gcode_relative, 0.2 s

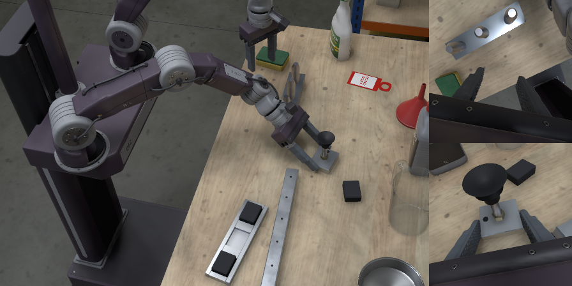R 655 30 20, 74 -20 -64, -26 -97 0, 70. L 448 221 164, 0 0 -100, -65 -76 0, 59. Camera 759 -1032 1321, -23 61 -76, 96 28 -7

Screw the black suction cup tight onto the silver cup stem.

T1 G91 G1 X0.0 Y0.1 Z0.0 A0.0 B0.0 C0.0 S56.8
T2 G91 G1 X-2.3 Y4.4 Z0.9 A-0.1 B-0.1 C3.3 S59.2
